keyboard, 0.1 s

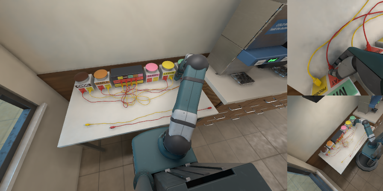R 381 700 715, 62 57 54, -63 77 -8, 2, tips 16 35 124, 16 58 126, 7 45 63. Base. Head -12 55. Camera 733, 0 82 57, 100 0 0

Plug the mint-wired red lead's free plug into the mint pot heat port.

> f1 w1 x2
